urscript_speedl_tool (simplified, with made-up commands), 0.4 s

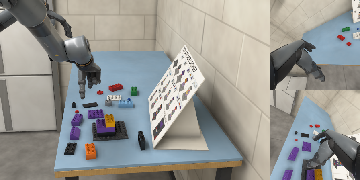R -168 476 1116, 0 100 0, 25 0 97, 57, tips 17 -4 123, 28 96 125, 6 43 75, -13 40 66. L -360 369 1514, 0 100 0, -79 0 -61, 96, tips 17 13 122, 29 -106 123, 6 -107 125, -18 -107 121. Base. Camera 617, 1 39 92, 100 -2 0

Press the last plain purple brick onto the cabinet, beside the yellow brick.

right: speedl(in_tool([0.081, -0.021, 0.131, -0.01, 0.00, -0.01]), a=5)
right: rq_move(105)
right: set_thumb([0.000, 0.000, 0.000])
right: set_index([0.000, 0.000, 0.000])
right: set_middle([0.000, 0.000, 0.000])
right: set_ring([0.000, 0.000, 0.000])
left: speedl(in_tool([0.000, 0.000, 0.000, 0.00, 0.00, 0.00]), a=5)
left: rq_move(0)
left: set_thumb([0.000, 0.000, 0.000])
left: set_index([0.000, 0.000, 0.000])
left: set_middle([0.000, 0.000, 0.000])
left: set_ring([0.000, 0.000, 0.000])
set_base([0.000, 0.000, 0.000])
